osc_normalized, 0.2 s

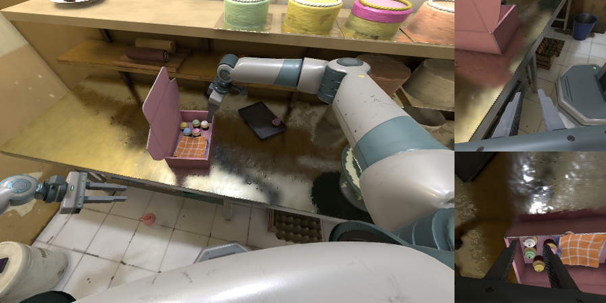R 732 -60 119, 22 27 -94, -87 49 -6, 53. L 445 335 38, 10 -70 -70, -99 -14 0, 33. Base. Head -12 54. Camera 127 -12 661, 57 -12 -81, -20 -98 0

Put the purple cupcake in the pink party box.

[-0.038, -0.093, -0.001, 0.014, 0.025, -0.137, 0.17, 0.000, 0.000, 0.000, 0.000, 0.000, 0.000, 0.48, 0.000, 0.000, 0.000, 0.000, 0.000]
